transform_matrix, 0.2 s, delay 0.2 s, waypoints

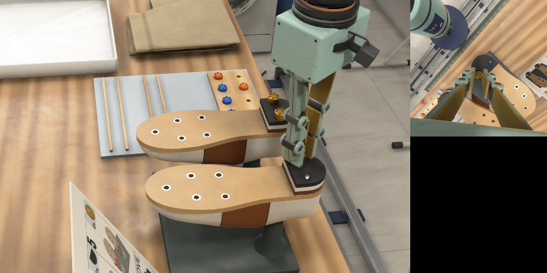R 484 33 1074, 0 0 -100, 82 57 0, 19. Base. Camera 818 810 1737, -17 -77 -62, -98 18 5
matrix: -0.575 0.818 -0.001 0.484 0.818 0.575 -0.002 0.033 -0.001 -0.002 -1.000 1.074; gripper: 0.019
base: 0.000 0.000 0.000

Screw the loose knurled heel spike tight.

matrix: 0.056 0.998 -0.002 0.484 0.998 -0.056 -0.001 0.032 -0.001 -0.002 -1.000 1.074; gripper: 0.010
base: 0.000 0.001 0.000
